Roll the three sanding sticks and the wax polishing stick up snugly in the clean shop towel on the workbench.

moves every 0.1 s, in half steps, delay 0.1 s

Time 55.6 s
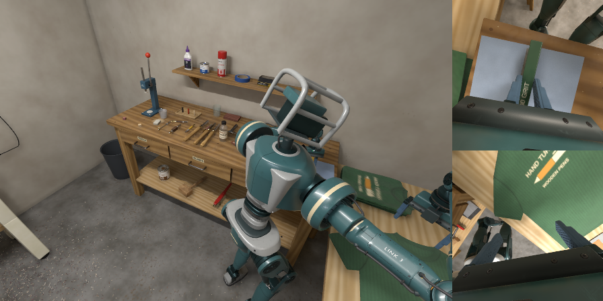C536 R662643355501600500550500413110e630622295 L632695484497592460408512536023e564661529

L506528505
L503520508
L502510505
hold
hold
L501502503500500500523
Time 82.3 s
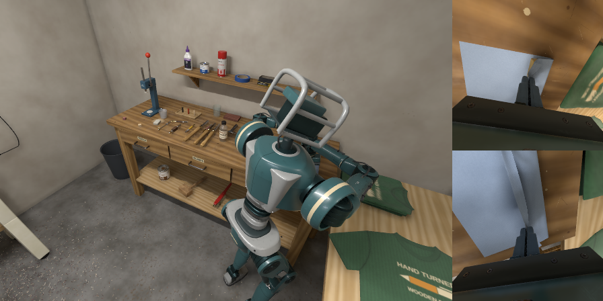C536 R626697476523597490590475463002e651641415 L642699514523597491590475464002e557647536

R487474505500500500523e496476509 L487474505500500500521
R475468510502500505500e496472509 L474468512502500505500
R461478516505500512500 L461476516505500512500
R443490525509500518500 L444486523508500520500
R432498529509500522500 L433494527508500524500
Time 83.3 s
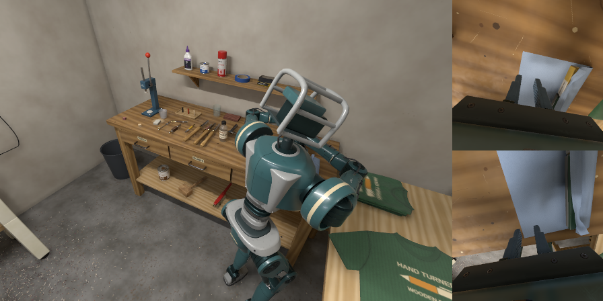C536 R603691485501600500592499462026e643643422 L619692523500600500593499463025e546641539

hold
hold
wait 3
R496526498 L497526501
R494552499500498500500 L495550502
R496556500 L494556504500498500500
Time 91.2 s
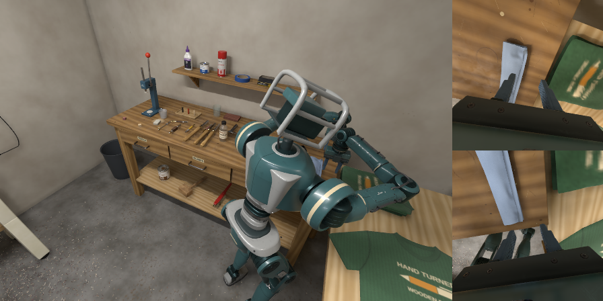C536 R642673460500600501593500462050e667631390 L661674505500600500593500464049e588630521

hold
hold
hold
hold
hold
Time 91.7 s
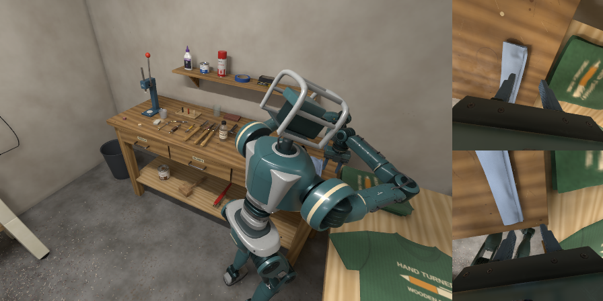C536 R642673460500600501593500462050e667631390 L661674505500600500593500464049e589630521

done
